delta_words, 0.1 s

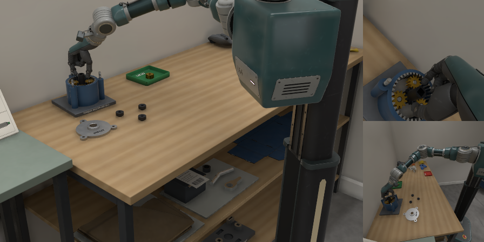R -345 613 1570, 1 100 0, -88 0 48, 23, tips 15 20 124, 15 73 125, 6 44 74, -10 40 66, -21 39 59. Base. Camera 731, 0 45 89, 100 -1 0

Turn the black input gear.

R right 1 down 9 near 1 tipaway 0t500500500i500500500m500500500r500500500l501500500 B500500500
